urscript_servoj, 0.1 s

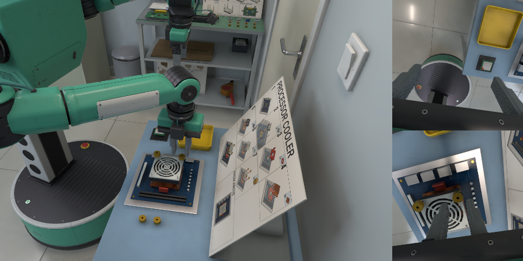R joints 97 30 -98 82 -85 86 131, 678 -162 106, 1 -1 -100, 98 18 1, 27. L joints 107 30 -92 100 106 -94 85, 560 95 225, 0 0 -100, 26 -97 0, 110. Torso joints 519. Camera 909 -684 675, -26 71 -66, 93 37 4
servoj([1.6895, 0.5290, -1.7098, 1.4316, -1.4757, 1.5067, 2.2796]) # right
rq_move(191) # right
servoj([1.8755, 0.5279, -1.6103, 1.7408, 1.8506, -1.6365, 1.4785]) # left
rq_move(0) # left
set_torso([0.519])

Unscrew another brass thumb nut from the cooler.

servoj([1.6743, 0.5122, -1.7357, 1.4262, -1.4803, 1.4752, 2.5336]) # right
servoj([1.8745, 0.5278, -1.6106, 1.7413, 1.8498, -1.6355, 1.4787]) # left
set_torso([0.520])
